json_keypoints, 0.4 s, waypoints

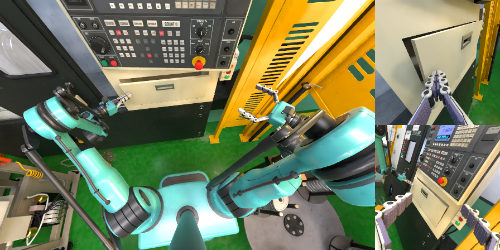R 373 -302 1224, 74 67 -7, 66 -71 22, 116. L 653 276 976, 68 -70 -22, -72 -70 0, 0. Camera 36 -8 1713, 45 -6 -89, -14 -99 0
{"right": {"points": [284.3, -381.8, 1232.3, 328.2, -253.2, 1208.6, 418.4, -350.3, 1238.9]}, "left": {"points": [571.8, 359.8, 1002.8, 646.1, 268.8, 976.1, 660.4, 282.8, 976.1]}}

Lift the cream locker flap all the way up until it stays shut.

{"right": {"points": [284.2, -381.8, 1232.3, 328.1, -253.2, 1208.6, 418.4, -350.3, 1238.9]}, "left": {"points": [599.0, 359.5, 1006.2, 674.8, 269.4, 980.8, 689.0, 283.5, 980.9]}}
